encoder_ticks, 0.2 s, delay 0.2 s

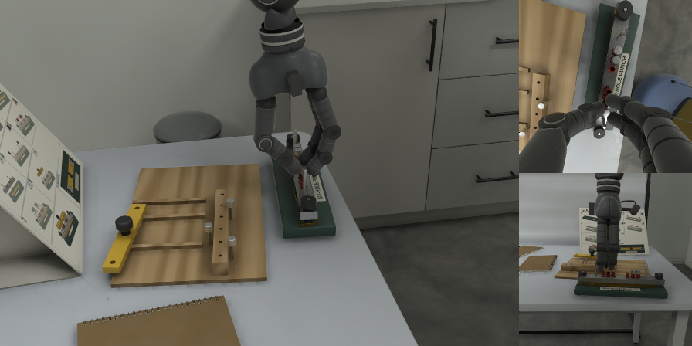R joints 116 12 -121 103 -62 27 -28, 693 40 87, -12 -2 -99, -89 -44 12, 1, tips 0 -12 177, 15 9 177, -15 14 179. Torso joints 452. Camera 504 907 553, 25 -84 -48, -96 -26 -3
3371,2181,674,3217,1344,2351,1735,1,0,-12,177,15,9,177,-15,14,179,452

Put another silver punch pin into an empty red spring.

3365,2181,672,3217,1347,2344,1736,0,0,-8,176,15,9,177,-15,8,177,452
